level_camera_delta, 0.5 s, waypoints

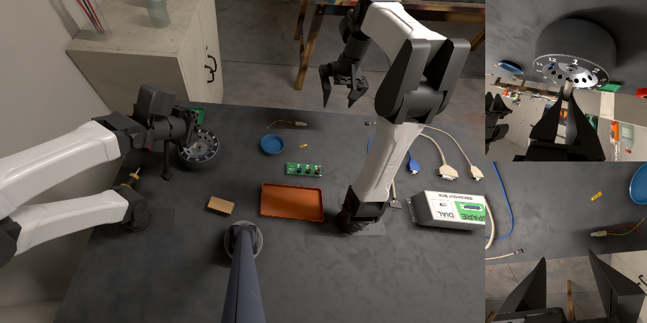R 300 508 491, 1 100 -2, -100 1 3, 75. L -145 539 379, 42 68 60, -86 8 51, 12. Camera 628, 0 87 49, 100 0 0

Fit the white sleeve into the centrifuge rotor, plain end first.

L500504497501501499495
